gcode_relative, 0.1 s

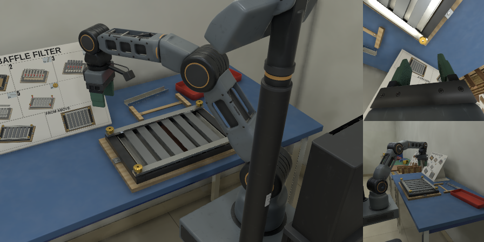R 534 229 164, -1 -1 -100, -66 75 0, 60. Base. Camera -434 637 766, 67 -49 -56, -58 -81 1

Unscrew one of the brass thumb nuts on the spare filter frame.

G91 G1 X-0.2 Y0.3 Z-7.1
